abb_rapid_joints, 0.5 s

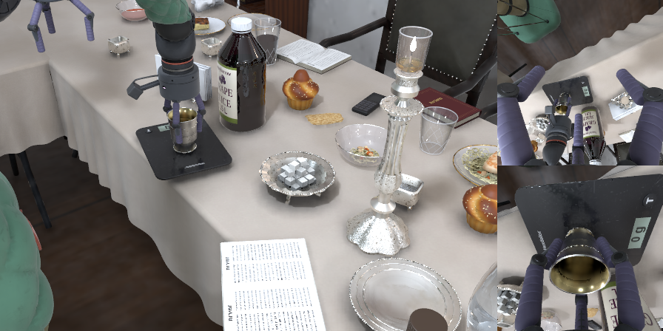R joints -28 67 21 56 -24 48 31, 556 158 66, 0 0 -100, -26 97 0, 59. L joints 17 5 12 120 -30 41 6, 388 328 253, 0 0 -100, 0 100 0, 102. Torso joints 258. Camera 105 -704 646, 48 66 -57, 81 -59 0
T_ROB_R: MoveAbsJ [-28.2,67.0,20.8,56.5,-24.0,48.1,31.3], vmax, fine, tool0;
T_ROB_R: g_MoveTo 59.1;
T_ROB_L: MoveAbsJ [17.0,5.2,12.0,120.2,-30.4,40.6,6.0], vmax, fine, tool0;
T_ROB_L: g_MoveTo 102.0;
Set_torso [258.0];

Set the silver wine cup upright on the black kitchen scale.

T_ROB_R: MoveAbsJ [-28.0,67.7,20.8,56.0,-24.2,47.8,31.3], vmax, fine, tool0;
T_ROB_R: g_MoveTo 49.8;
